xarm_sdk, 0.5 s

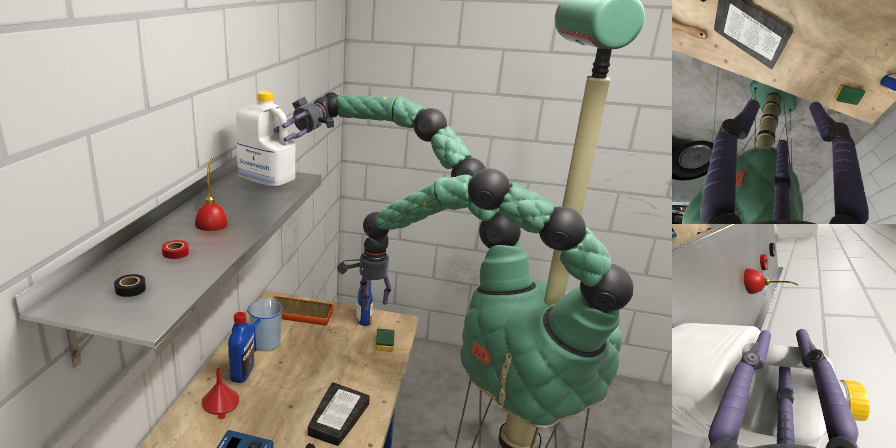R 520 -635 794, 89 42 -16, -9 53 84, 35. L 385 -310 344, 1 1 -100, 7 -100 -1, 66. Camera 1197 903 1230, -45 -80 -40, -88 48 3
right.set_servo_cartesian([519.8, -635.4, 793.9, 101.0, 30.8, 120.9])
right.set_gripper_position(294)
left.set_servo_cartesian([384.6, -310.0, 344.4, -179.5, -0.6, 4.0])
left.set_gripper_position(548)

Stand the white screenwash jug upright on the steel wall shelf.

right.set_servo_cartesian([518.7, -635.4, 782.8, 101.3, 32.2, 121.1])
right.set_gripper_position(0)
left.set_servo_cartesian([384.4, -309.8, 344.5, -179.5, -0.6, 4.0])
